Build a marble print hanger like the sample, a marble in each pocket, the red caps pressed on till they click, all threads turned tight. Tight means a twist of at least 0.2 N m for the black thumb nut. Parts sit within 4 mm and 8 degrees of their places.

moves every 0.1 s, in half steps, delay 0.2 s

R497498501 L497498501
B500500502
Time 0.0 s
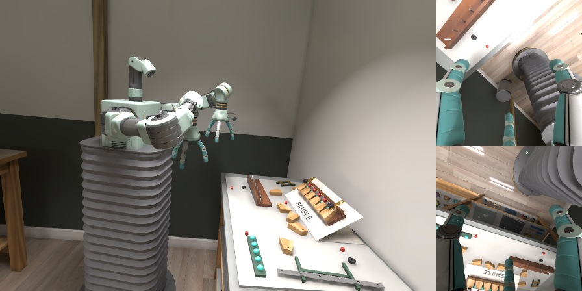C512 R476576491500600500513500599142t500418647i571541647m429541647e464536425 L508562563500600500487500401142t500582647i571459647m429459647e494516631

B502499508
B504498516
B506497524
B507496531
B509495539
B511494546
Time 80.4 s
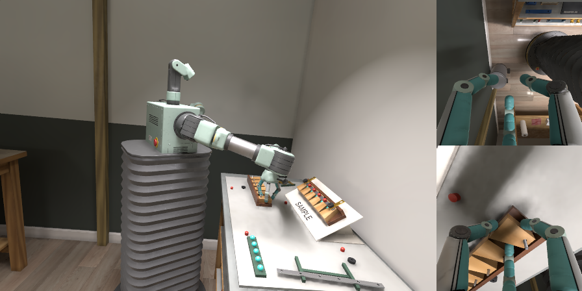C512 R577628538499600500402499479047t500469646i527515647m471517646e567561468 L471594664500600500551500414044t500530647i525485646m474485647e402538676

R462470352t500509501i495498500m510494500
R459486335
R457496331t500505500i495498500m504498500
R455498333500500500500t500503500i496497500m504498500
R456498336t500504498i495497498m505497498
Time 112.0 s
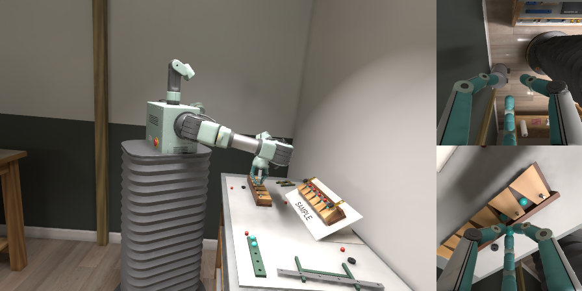C512 R568619561499600500407499463013t500485646i514508646m488507646e571559490 L471594664500600500551500414044t500530647i525485646m474485647e402538676

R505518529t500505498i493495497m507496497
Ri493495496
R500504500i492495496
hold
hold
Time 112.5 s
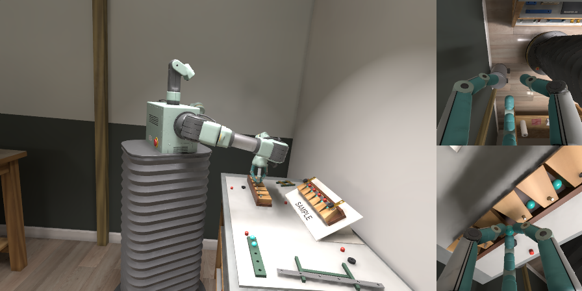C512 R570622574500600500406500465013t500485646i514508647m489507646e570561504 L471594664500600500551500414044t500530647i525485646m474485647e402538676

hold
hold
hold
R500498493
hold
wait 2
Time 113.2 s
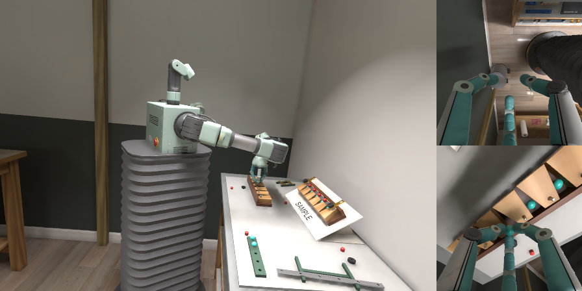C512 R570622574500600500406500465013t500485646i514507647m488507647e570561504 L471594664500600500551500414044t500530647i525485646m474485647e402538676

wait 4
R499508497
R499518497499500502500
R499524497
R499518497
R499510497
R499504497
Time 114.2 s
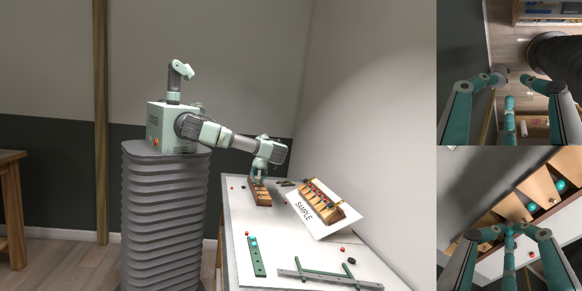C512 R570625574500600500406499465013t500485646i514507647m488507647e570563503 L471594664500600500551500414044t500530647i525485646m474485647e402538676

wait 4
R498498499
hold
hold
hold
Rt500504498i494497497m505497497
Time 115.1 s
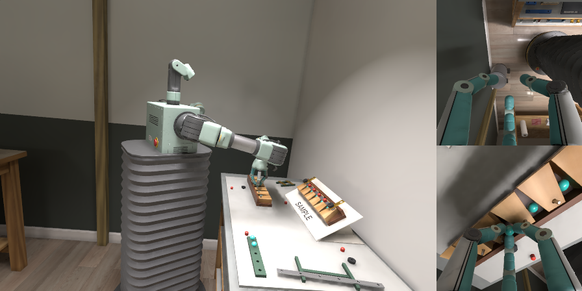C512 R570627574499600500407499465013t500485646i514507647m488507647e569564504 L471594664500600500551500414044t500530647i525485646m474485647e402538676

Rt500501499i498499499m502499499
Rt500499500i501500500m499500500
R499496497t500498500i502501500m498501500
Rt500497500i503502500m497502500
Rt500497500
Rt500498500m496502500
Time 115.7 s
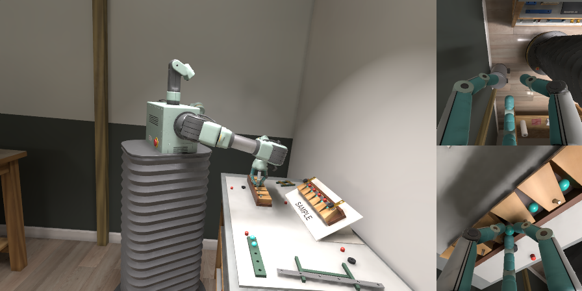C512 R570627574499600499407499465017t500483646i516508647m487507647e569564504 L471594664500600500551500414044t500530647i525485646m474485647e402538676

hold
hold
hold
R496472481
R492448457
R484446411501498498500
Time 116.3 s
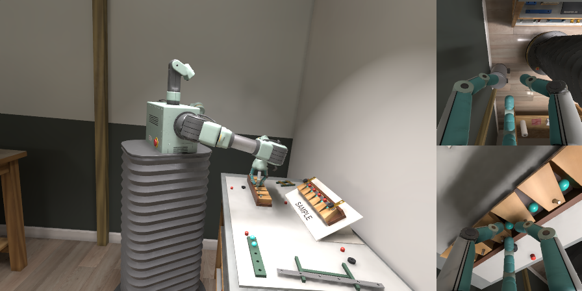C512 R570627574499600500407499465023t500481646i518510647m483510647e569564504 L471594664500600500551500414044t500530647i525485646m474485647e402538676

R475464369t500498500i501501500m499501500
R470484340500498500500
R468492332
R467496331499498502500
R467498331
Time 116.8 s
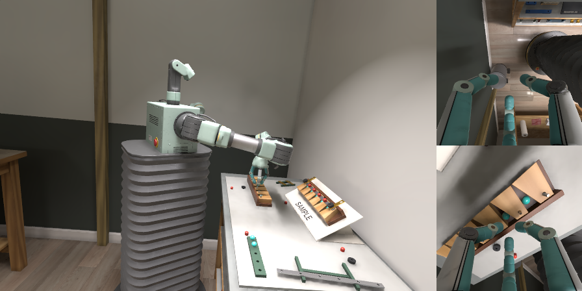C512 R567619552500600500407500464026t500479646i518510647m482510647e569559478 L471594664500600500551500414044t500530647i525485646m474485647e402538676

R467498331500496500500
R467498331
R467498331
R467498331499498502500
R468498332
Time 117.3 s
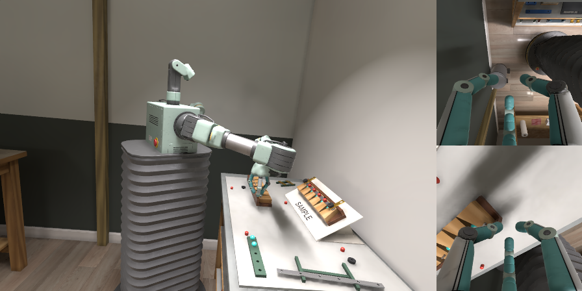C512 R561619520500600500408501462026t500479646i518511647m482510647e560556450 L471594664500600500551500414044t500530647i525485646m474485647e402538676

R468498332500496500500
R467498331
R467498331
R465498332498498499500
R468498336498498499500e353434441
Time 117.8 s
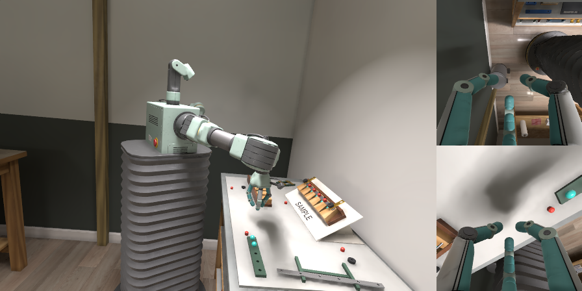C512 R555619485500600501408500460026t500479646i518511647m482510647e533545419 L471593663500600500551500414044t500530647i525485646m474485647e402538676

R470500347e368446458
R475504365500498500500
R481512397
R486520429
R492518461
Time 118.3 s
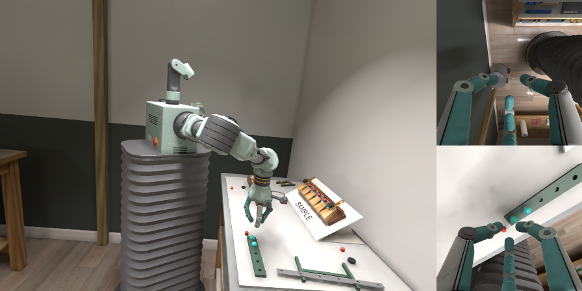C512 R548619452500600501409501459026t500479646i518511647m482510647e503531406 L471593663500600500551500414044t500530647i525485646m474485647e402538676

R495512482
hold
hold
hold
hold
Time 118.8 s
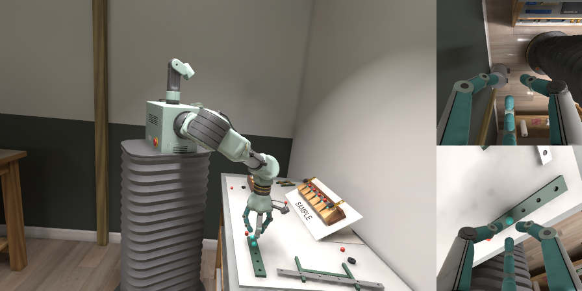C512 R547623443500600500409500458026t500479646i518511647m482510647e498529405 L471593663500600500551500414044t500530647i525485646m474485647e402538676

hold
R499498502
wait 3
R497526501
R497552501498498499500
R497564501
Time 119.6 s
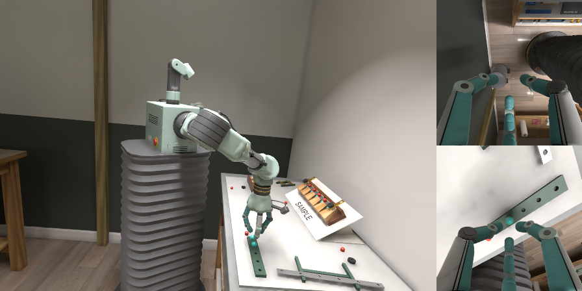C512 R547623443500600500409500459026t500479646i518511647m482510647e498530405 L471593663500600500551500414044t500530647i525485646m474485647e402538676

R497554501t500504500i496498500m504498500
R498532499i495497500m505497500
R497514501t500504500
Rt500504500i495497499m505497499
Rt500504500i499499499m505497499
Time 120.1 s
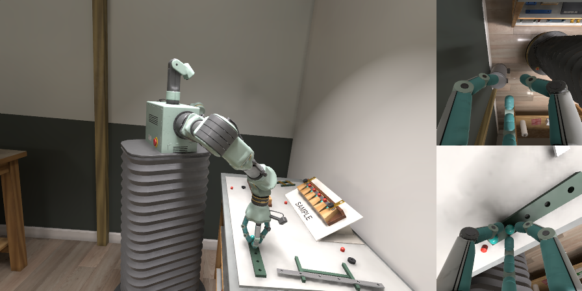C512 R547634443500600500409500458019t500482646i515509647m485509647e504533406 L471593663500600500551500414044t500530647i525485646m474485647e402538676

Rt500504500m501500499
Rt500501499i496498498m502499499
Rt500504498i491496497m506497497
R498496499t500505497i489494495m509495496
R498488499i490495496
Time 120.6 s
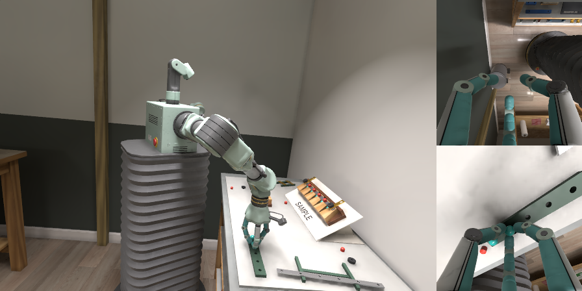C512 R547634443501600500409500458016t500485647i515508647m487508647e504533406 L471593663500600500551500414044t500530647i525485646m474485647e402538676

R498478499
R498466499i491496496
R498462499e481494497
R497470501
hold
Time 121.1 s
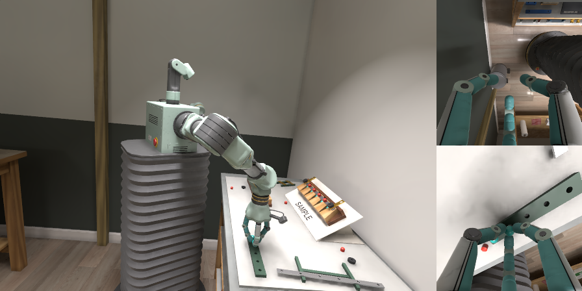C512 R547631443501600500409500458014t500485646i514508647m487507646e502532406 L471593663500600500551500414044t500530647i525485646m474485647e402538676

hold
R498496499
hold
hold
R503478528
R509462560
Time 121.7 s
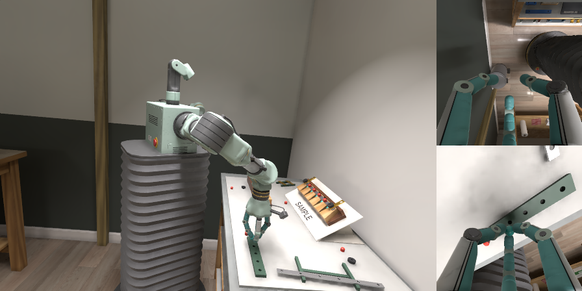C512 R547628443501600500409500458014t500485646i514508647m487507647e500531406 L471593663500600500551500414044t500530647i525485646m474485647e402538676

R517458606
R522468636
R526482655
R528490663
R528494663502502501500
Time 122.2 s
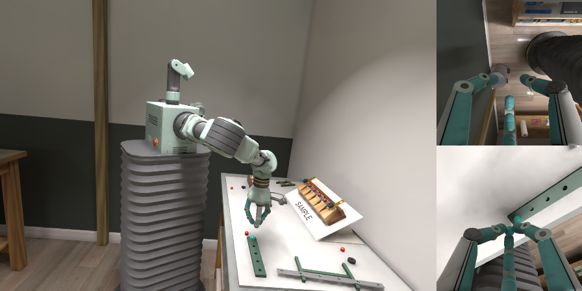C512 R550621464501600499409500458014t500485646i514508647m487507647e515536410 L471593663500600500551500414044t500530647i525485646m474485647e402538676

R528496663
R525496664
R525494664e638558632
R525494664e627550646
R528494663
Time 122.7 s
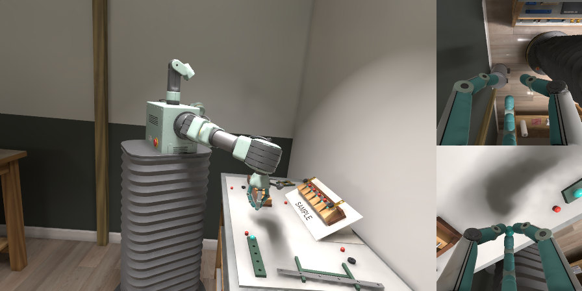C512 R556621495500600500409500458014t500485646i514508647m487507647e540548424 L471593663500600500551500414044t500530647i525485646m474485647e402538676

R528494663
R527494665
R525494664
R525494664
R526496662
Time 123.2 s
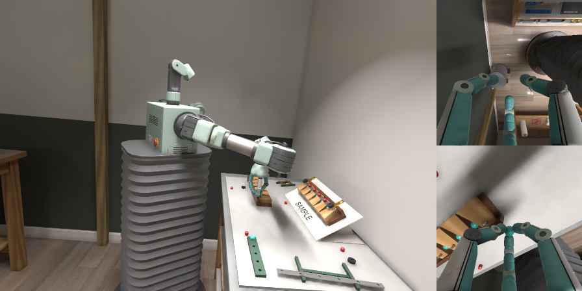C512 R562620533500600500409500459014t500485646i514508647m487507647e566558463 L471593664500600500551500414044t500530647i525485646m474485647e402538676

R526496662
R527496660
R527494658t500506497i490495495m510497495
R525496645i489494494m511496494
R521498626t500507497i488493494m512495494
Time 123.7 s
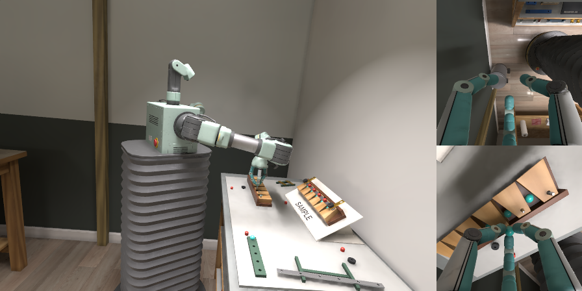C512 R568620568500600499409499459013t500485646i514508647m487507646e571559498 L471594664500600500551500414044t500530647i525485646m474485647e402538676

R516506594
R510510561
R504512531t500506497i490495494m509496495
R502508511t500505498i491496496m508497497
R500504500
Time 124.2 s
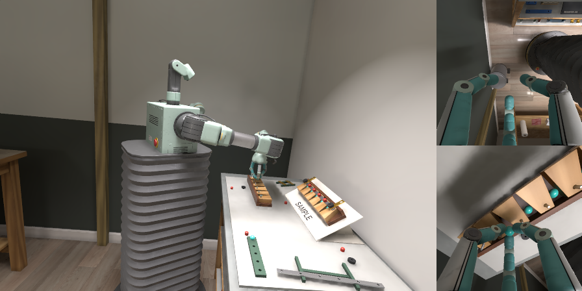C512 R571621588500600499409500458013t500485646i514507647m488507646e568559517 L471594664500600500551500414044t500530647i525485646m474485647e402538676

hold
Rm508497496
hold
hold
hold
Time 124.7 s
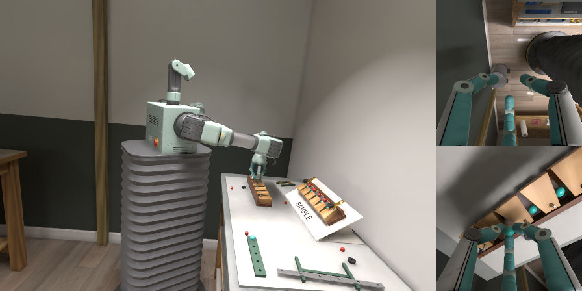C512 R572622588500600500409500458013t500485646i514507647m488507647e568560518 L471594664500600500551500414044t500530647i525485646m474485647e402538676

hold
R500496496
hold
R500496496
R499498494
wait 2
R499498497
hold
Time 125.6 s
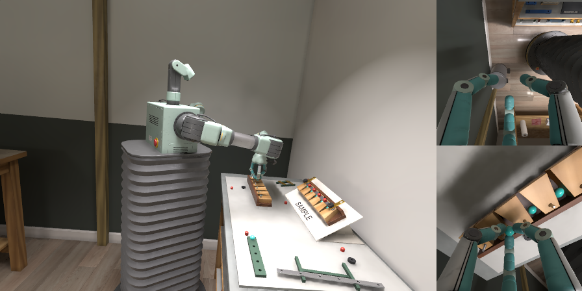C512 R572622588500600500409500458013t500485646i514507647m488507647e568560517 L471594664500600500551500414044t500530647i525485646m474485647e402538676

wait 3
R491506499
R486516500
R484522502
R490520501
R496512500
hold
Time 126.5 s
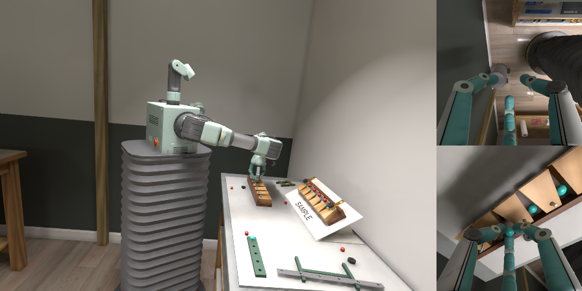C512 R570625588500600500409500458013t500485646i514507647m488507647e567562518 L471594664500600500551500414044t500530647i525485646m474485647e402538676

hold
hold
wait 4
Ri490497495m508496496
hold
hold
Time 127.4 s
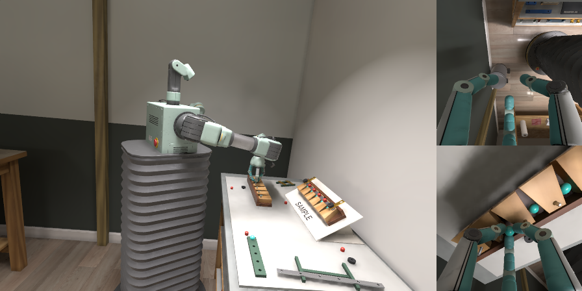C512 R570626589500600500409500458013t500485646i514508647m488507647e567563518 L471594664500600500551500414044t500530647i525485646m474485647e402538676

R500498496
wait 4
Rt500502499i496498498m504498498
Rt500499500i499500500m501500500
Rt500498500i501501500m499501500
Rt500497500i502501500m498501500
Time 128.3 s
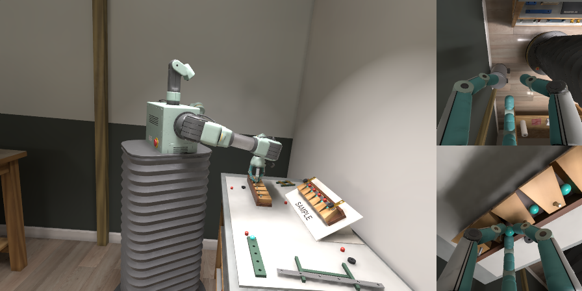C512 R570626588500600500409500458014t500485646i514508647m487507647e567563518 L471594664500600500551500414044t500530647i525485646m474485647e402538676

Rt500497500i503502500m497502500
Rt500498500m497502500
Ri502501500
Rt500499500
hold
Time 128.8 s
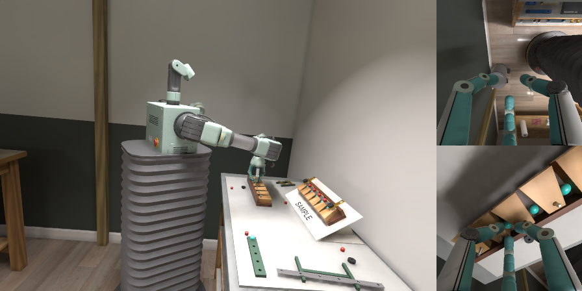C512 R570626588500600500409500458021t500481646i516510647m484508647e567563518 L471594664500600500551500414044t500530647i525485646m474485647e402538676

hold
R495470482
R492448461
R486446419
R478464379t500498501i501501500m498501500
R474482352499498502500
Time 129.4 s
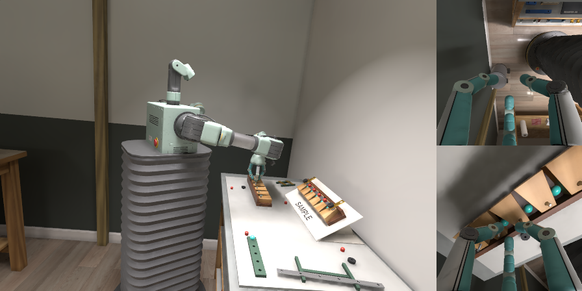C512 R569622585500600500409500458023t500480646i517510647m483509647e568561516 L471594664500600500551500414044t500530647i525485646m474485647e402538676

R470492340t500498500
R470496340499496502500i501500500
R470498340
R470498340
R468498339499498502500
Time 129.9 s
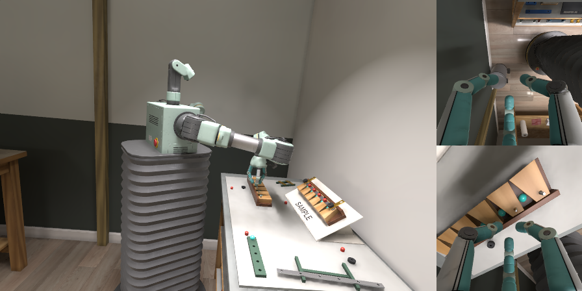C512 R564619552500600500410500457027t500478647i518511647m481510647e570558481 L471593664500600500551500414044t500530647i525485646m474485647e402538676

R468498339
R470498340500496500500
R470498340
R470498340
R469498342499498502500
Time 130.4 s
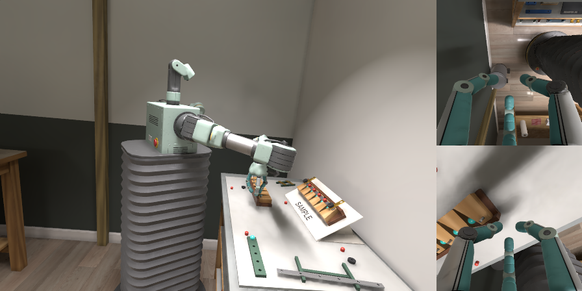C512 R558619522500600500410500455027t500478647i518511647m481510647e562556454 L471593664500600500551500414044t500530647i525485646m474485647e402538676

R469498342499498502500
R471498343
R469498342500498500500
R471498343500498500500
R471498346498496499500
